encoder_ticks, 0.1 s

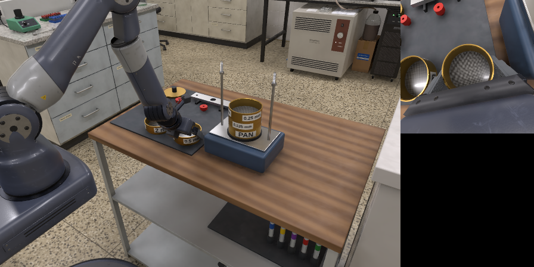R joints 17 58 106 142 26 16, 548 -85 31, 65 9 -76, 13 -99 0, 103. Torso joints 536. Base. Camera -146 -687 628, 66 52 -55, 59 -80 -4
2242,2703,3250,3660,2348,2233,103,536,0,0,2048

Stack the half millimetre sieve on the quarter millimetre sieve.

2242,2690,3255,3649,2342,2244,93,536,0,0,2048
